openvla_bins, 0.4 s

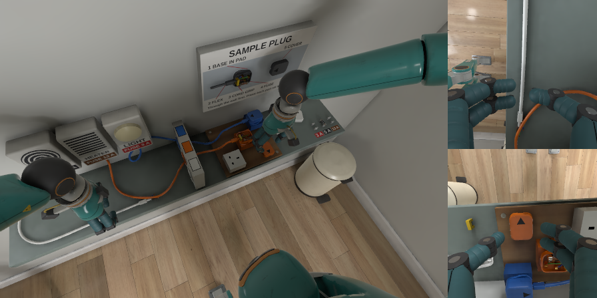R 141 -20 671, -6 48 87, -91 33 -24, 48, tips 0 -33 146, 12 32 146, -12 32 147. L -303 163 569, -5 48 87, -43 -80 42, 15, tips 0 17 130, 12 -16 131, -12 -15 131. Base. Camera 633, 5 -48 -88

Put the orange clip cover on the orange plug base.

129 134 140 128 128 129 97 128 128 128 128 128 128 128 128 128 128 128 128 128 128 128 32 128 128 128 128 128 128 128 128 128 128 128 128
